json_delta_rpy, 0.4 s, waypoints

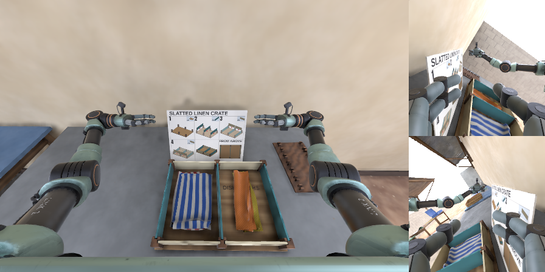R 602 -256 284, 0 100 0, 87 0 -50, 47, tips 0 -33 145, 12 31 147, -12 31 147. L 603 251 285, 0 -100 0, -87 0 50, 47, tips 0 33 145, 12 -31 147, -12 -31 146. Base. Head 0 48. Camera 133 -1 703, 67 0 -75, 0 -100 0

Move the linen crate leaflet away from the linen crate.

{"right": {"position": {"x": -1.1, "y": 0.9, "z": 0.7}, "rotation": {"roll": -0.5, "pitch": -0.6, "yaw": 0.1}, "grip": 0.36, "thumb": {"thumb_x": 0.0, "thumb_y": 0.0, "thumb_z": 0.1}, "index": {"index_x": 0.0, "index_y": 0.3, "index_z": 0.1}, "middle": {"middle_x": 0.0, "middle_y": -0.4, "middle_z": 0.1}}, "left": {"position": {"x": -1.3, "y": 0.9, "z": 0.3}, "rotation": {"roll": 0.7, "pitch": -0.7, "yaw": -0.1}, "thumb": {"thumb_x": 0.0, "thumb_y": -0.8, "thumb_z": -0.5}, "index": {"index_x": 0.0, "index_y": -0.4, "index_z": 0.0}, "middle": {"middle_x": 0.0, "middle_y": -0.2, "middle_z": 0.0}}, "base": {"forward": 57.0, "left": -9.5, "turn_left": 0.3}}
